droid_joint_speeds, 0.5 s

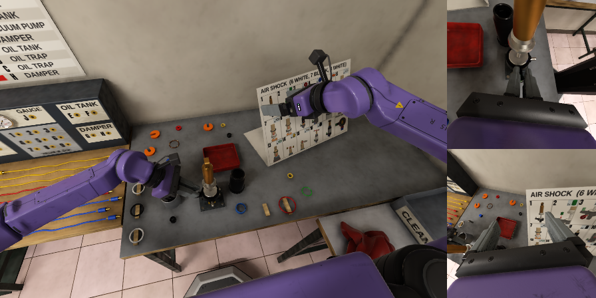R joints 86 89 105 131 64 57 7, 517 -266 288, 71 34 -62, 43 -91 0, 94. L joints 65 49 97 114 87 62 -68, 398 16 88, -16 -69 -71, -97 23 0, 12. Torso joints 763. Base. Camera 123 -16 651, 59 -13 -80, -22 -98 0

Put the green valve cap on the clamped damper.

[0.00, 0.00, 0.00, 0.01, -0.01, 0.00, 0.01, 0.00, 0.39, -0.69, -0.36, -0.85, 0.03, 1.23, -1.83, 1.00, 0.002, 0.000, 0.000, 0.000]
